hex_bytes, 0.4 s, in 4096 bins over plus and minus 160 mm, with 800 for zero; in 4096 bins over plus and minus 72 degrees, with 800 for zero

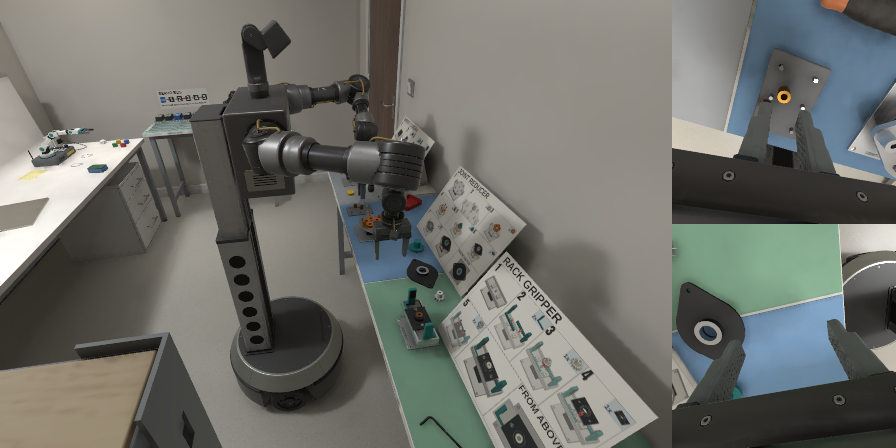R 151 702 883, 0 100 0, -99 0 -14, 81. L 87 738 1358, 0 100 0, 26 0 -96, 25. Base. Camera 818, -2 55 84, 100 4 0

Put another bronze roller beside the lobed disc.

80080080080080080042B7FF80B939800800800C6C800800800
